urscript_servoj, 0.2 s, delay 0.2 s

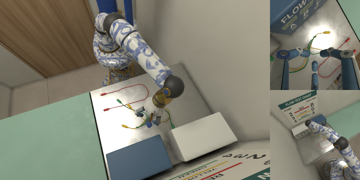R joints -23 50 20 53 145 -85 5, 604 243 108, 13 -31 -94, -80 -59 8, 30, tips 0 -23 132, 20 11 133, -20 11 133. Torso joints 504. Base. Camera 761 218 731, -43 -4 -90, 0 100 -4
servoj([-0.4084, 0.8808, 0.3473, 0.9193, 2.5368, -1.4857, 0.0818])
rq_move(202)
set_thumb([0.000, -0.023, 0.132])
set_index([0.020, 0.011, 0.133])
set_middle([-0.020, 0.011, 0.133])
set_torso([0.504])
set_base([0.000, 0.000, 0.0000])

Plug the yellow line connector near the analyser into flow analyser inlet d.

servoj([-0.3339, 1.0310, 0.3789, 0.6476, 2.5576, -1.7208, 0.4275])
rq_move(201)
set_torso([0.503])
set_base([0.000, 0.000, -0.0001])
